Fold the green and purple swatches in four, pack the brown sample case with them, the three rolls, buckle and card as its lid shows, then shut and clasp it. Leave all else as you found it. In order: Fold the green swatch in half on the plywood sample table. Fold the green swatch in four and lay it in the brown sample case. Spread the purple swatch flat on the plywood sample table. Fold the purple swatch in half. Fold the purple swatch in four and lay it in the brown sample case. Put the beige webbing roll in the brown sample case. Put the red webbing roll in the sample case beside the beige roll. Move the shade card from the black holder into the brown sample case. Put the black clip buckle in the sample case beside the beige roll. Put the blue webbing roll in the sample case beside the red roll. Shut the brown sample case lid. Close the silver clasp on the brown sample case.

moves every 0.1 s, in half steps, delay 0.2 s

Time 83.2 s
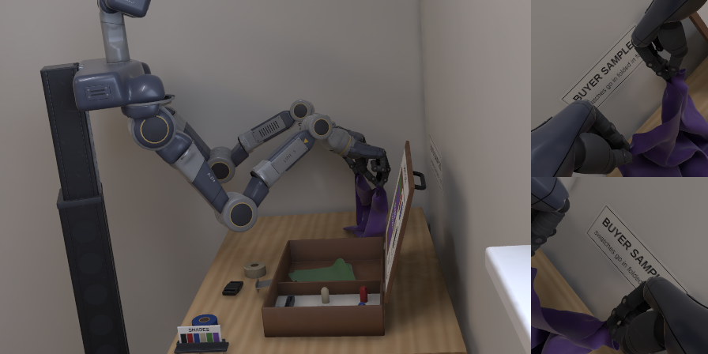C515 R564626701527596501594473520000t516543623i523549625m504547625r490543556l478542551e470628665 L557626741526596493410527535000t515463626i519450625m504451627r487453622l472451609e455621766

R436424474502522472500 L472426524490484473500
R436424474502522472500 L472426524492484473500
R436426474502522472500 L472426524492486473500
R438426473503522470500 L474428524490486473500
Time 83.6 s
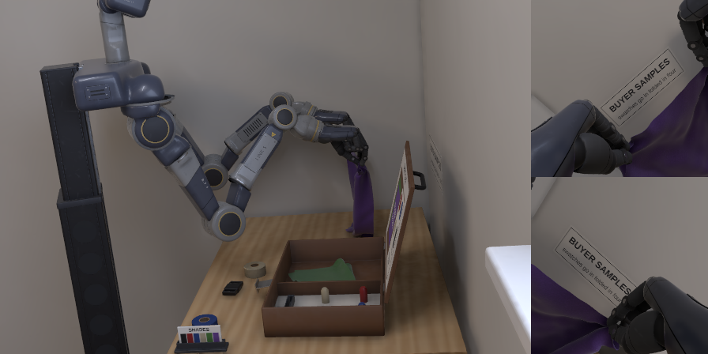C515 R552609695547589499588454505000t516543623i523549625m504547625r490543556l478542551e462633665 L552609746546588491415547522000t515463626i519450625m504451626r487453622l472451609e449626767

R440430475504520472500 L474430522490486473500
R459454484504512482500 L483454513493490483500
R485482493 L494484503499496494500
R500496498498502500500 L500498500
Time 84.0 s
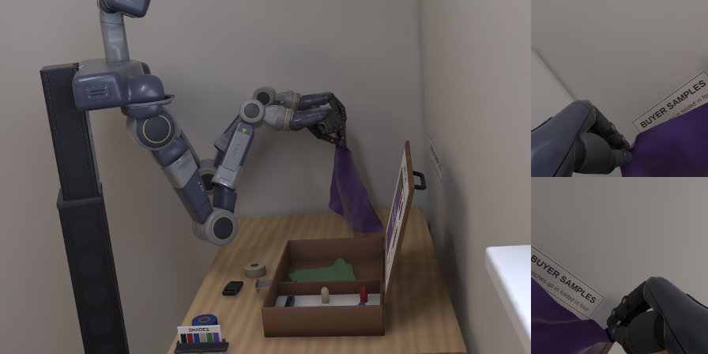C515 R540594690563577493577437491000t516543623i523550625m504547625r490543556l478542551e456636665 L548594751563577491424564510000t515463626i519450625m504451626r487453622l472451609e445629766

hold
hold
hold
hold
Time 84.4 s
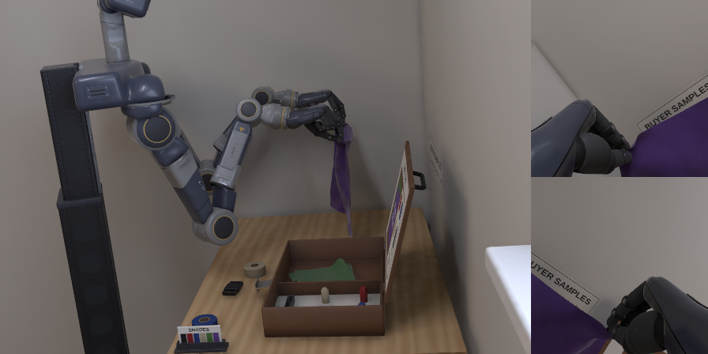C515 R540593689564577492576436490000t516543623i523550625m504547625r490543556l478542551e456636665 L548593751564576492424565510000t515463626i519450625m504451626r487453622l472451609e445630766

R496498500
hold
hold
hold
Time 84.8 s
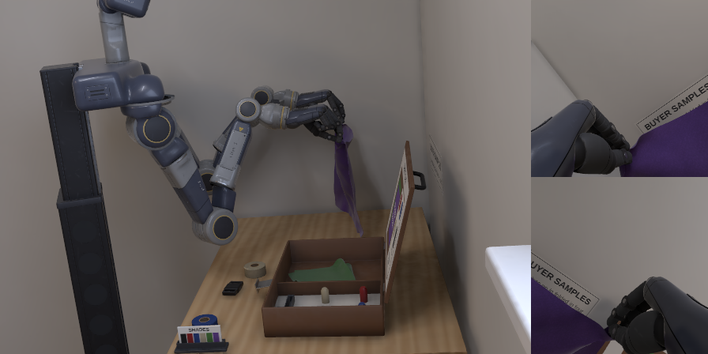C515 R540593689564577492576436490000t516543623i523550625m504547625r490543556l478542551e456636665 L548593751564576492424565510000t515463626i519450625m504451626r487453622l472451609e445630766

hold
hold
hold
hold
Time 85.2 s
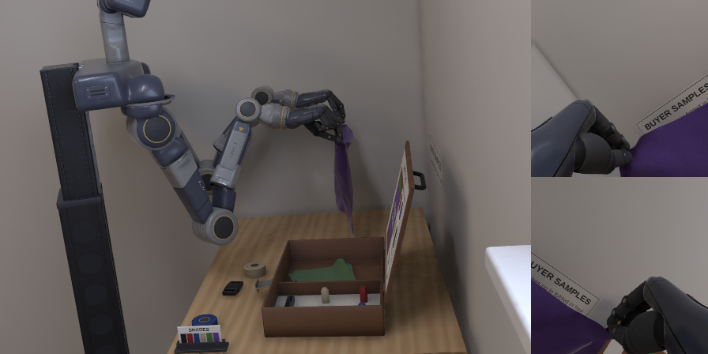C515 R540593689564577492576436490000t516543623i523550625m504547625r490543556l478542551e456636665 L548593751564576492424565510000t515463626i519450625m504451626r487453622l472451609e445630766

hold
hold
hold
hold
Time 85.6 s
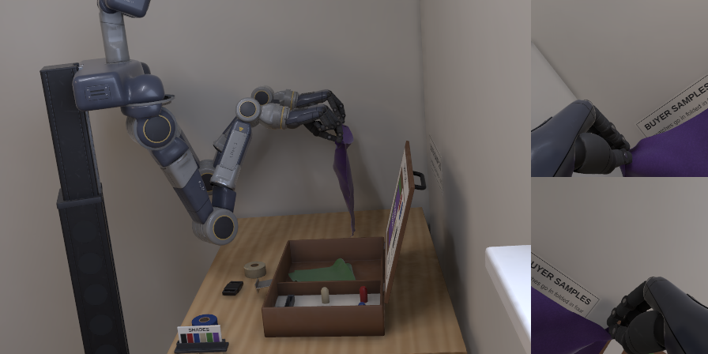C515 R540593689564577492576436490000t516543623i523550625m504547625r490543556l478542551e456636665 L548593751564576492424565510000t515463626i519450625m504451626r487453622l472451609e445630766

hold
hold
hold
hold
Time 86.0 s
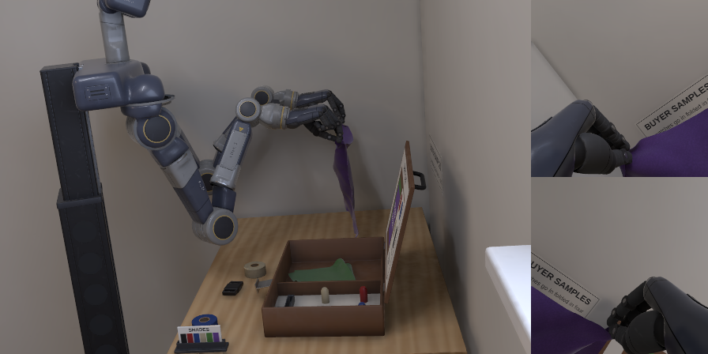C515 R540593689564577492576436490000t516543623i523550625m504547625r490543556l478542551e456636665 L548593751564576492424565510000t515463626i519450625m504451626r487453622l472451609e445630766

hold
hold
hold
hold
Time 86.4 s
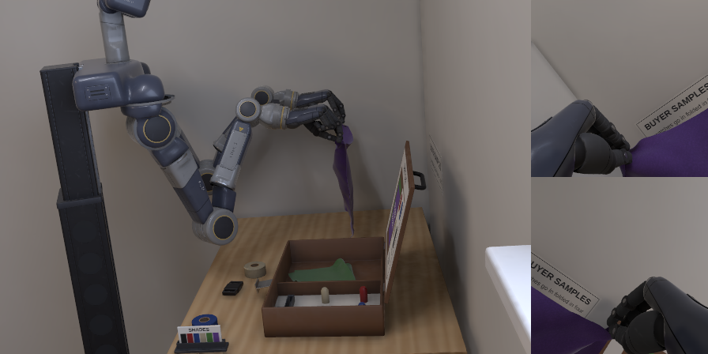C515 R540593689564577492576436490000t516543623i523550625m504547625r490543556l478542551e456636665 L548593751564576492424565510000t515463626i519450625m504451626r487453622l472451609e445630766

hold
hold
hold
hold
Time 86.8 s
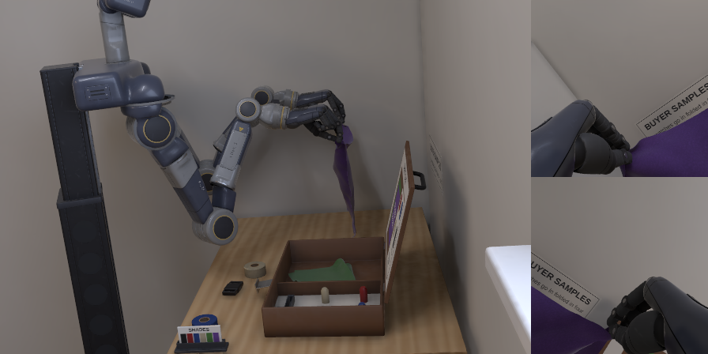C515 R540593689564577492576436490000t516543623i523550625m504547625r490543556l478542551e456636665 L548593751564576492424565510000t515463626i519450625m504451626r487453622l472451609e445630766

hold
hold
hold
hold
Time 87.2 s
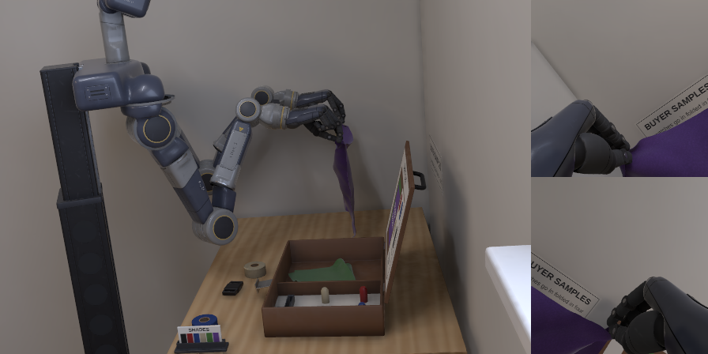C515 R540593689564577492576436490000t516543623i523550625m504547625r490543556l478542551e456636665 L548593751564576492424565510000t515463626i519450625m504451626r487453622l472451609e445630766

hold
hold
hold
R473518506502504504500 L489516517501504506500
R455538512501508508500 L479536530501508510500
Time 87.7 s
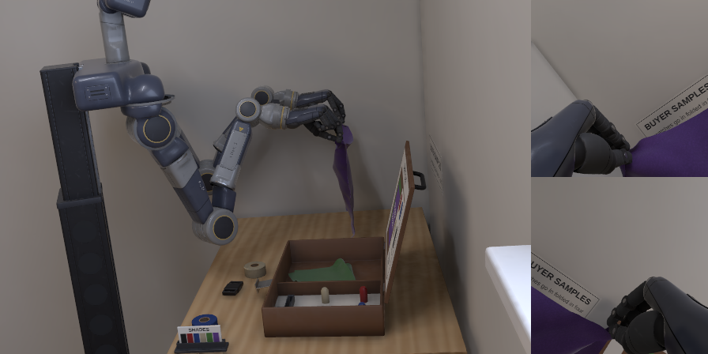C515 R540593689564577492576436490000t516543623i523550625m504547625r490543556l478542551e456636665 L548593751564576492424565510000t515463626i519450625m504451626r487453622l472451609e445630766

R463552511501506510500 L480550524501506510500
R482558504501504510500 L485560511501504510500
R482562500501502512500 L482562502503502512500
R472560504503500514500 L472560504503500514500
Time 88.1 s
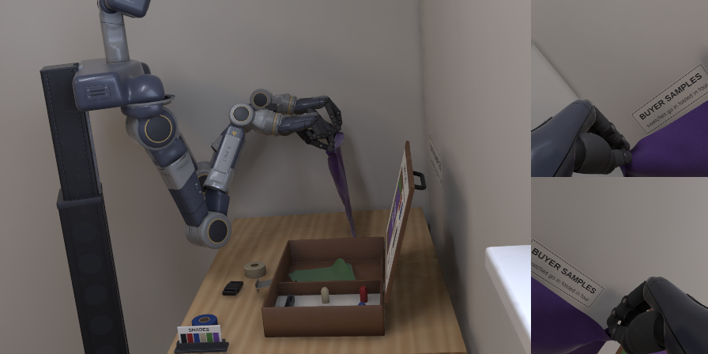C515 R533600691559580491579440487000t516543623i523550625m504547625r490543556l478542551e450638664 L545600756559580490421560513000t515463626i519450625m504451626r487453622l472451609e441631768

R453556508503500516500 L453554506503500516500
R437552511502500518500 L437552511502500518500
R431550510504500520500 L431550512504500518500
R431550510504500520500 L433550512504500518500
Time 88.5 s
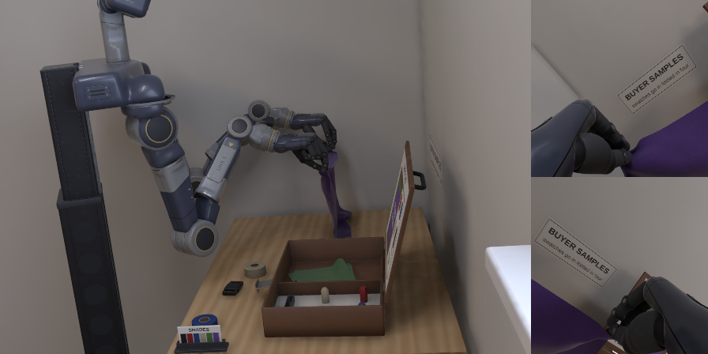C515 R527614692551586491584448485000t516543623i523550625m504547625r490543556l478542551e442641660 L538614757550586491415551515000t515463626i519450625m504451626r487453622l472451609e433635766

R433552512502500520500 L433550510504500520500
R433552510502500520500 L433552510504500520500
R433552510504500520500 L433552510504500520500
R433550512504500520500 L433552510502500520500
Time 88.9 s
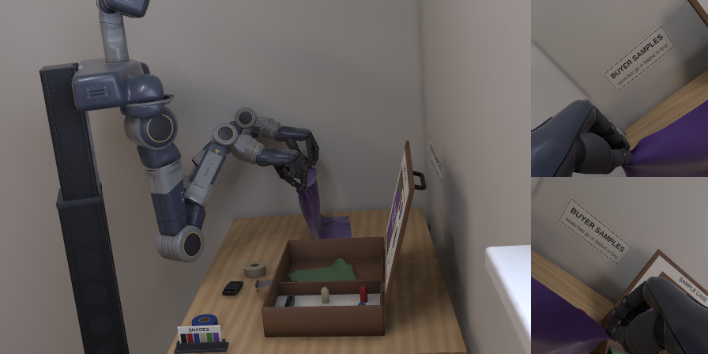C515 R512625695538592494591462484000t516543623i523550625m504547625r490543556l478542551e434642656 L523625760538592493409538516000t515463626i519450625m504451626r487453622l472451609e423639764

R435552510502500520500 L435552512502500520500
R437554511502500520500 L437554511504500518500
R443558509503500514500 L443556509503500514500
R447562508 L447560508501500508500
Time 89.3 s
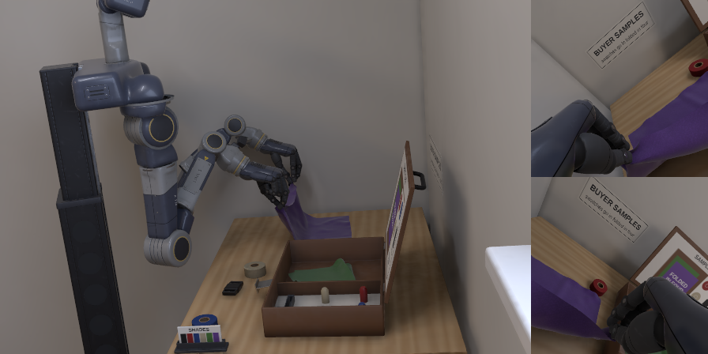C515 R497637697524597496596476483000t516543623i523550625m504547625r490543556l478542551e427642651 L508637762524597495404524516000t515463626i519450625m504451627r487453622l472451609e412642761

R453564506500500502500 L453564506
R457566508 L457566506
R459568507 L459568507
R461564505 L461564507
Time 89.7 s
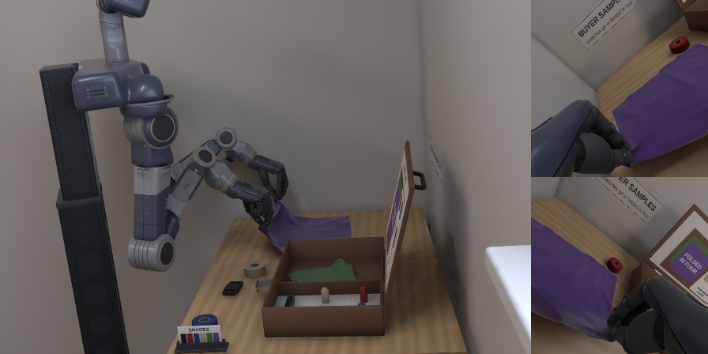C515 R485651699518598497597482483000t516544623i523550625m504547625r490543556l478542551e418641643 L496651764517598497403517517000t516463626i519450625m504451626r487453622l472451609e398642754

R476538504 L476538504
L490512501
R498500500
hold
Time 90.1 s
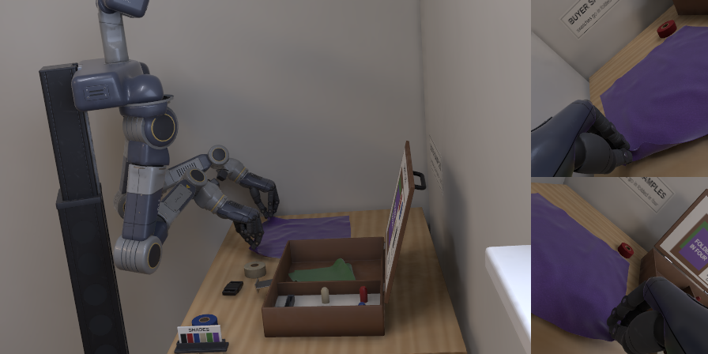C515 R478663701518598497597482483000t516544623i523550625m504547625r490543556l478542551e412639637 L489663765517598497403518517000t516463626i519450625m504451626r487453622l472451609e387640748

hold
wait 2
R500500500
hold
R500500498
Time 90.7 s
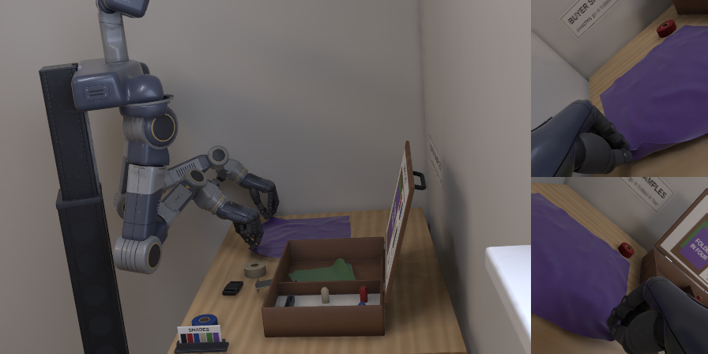C515 R478663701517598497597482483000t516544623i523550625m504547625r490543556l478542551e412639637 L489663765517598497403517517000t516463626i519450625m504451626r487453622l472451609e387640748

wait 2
Li501512495
Rt501513495i498493497m501493496 Lt502474490i501510496m501506496r500499500l500499500
Rt500502498i500502500m502502499r500499502l501499502 Lt500487495i501500499m500497498r500491501l498494501
Rt499487501i501512501m502516501r500498506l501498505 Lt499505498i499488501m500485499r500485501l499484501
